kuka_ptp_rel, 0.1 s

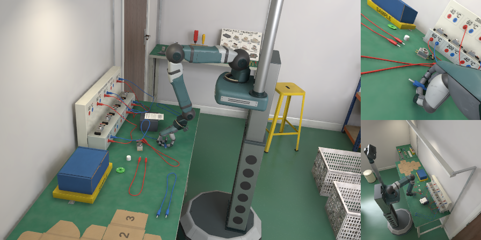R joints -23 79 123 -61 17, 386 161 796, -2 18 -98, 99 16 0, 2, tips 17 34 106, 18 58 108, 6 44 66. Torso joints 830. Base. Camera 48 1718 1824, 15 -87 -47, -97 -21 8

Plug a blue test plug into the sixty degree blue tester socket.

PTP_REL {A1 0.28, A2 1.72, A3 -0.19, A4 -3.49, A5 6.90}
GRIP(0.0)
SET_index({index_x 0.7, index_y -1.1, index_z -1.4})
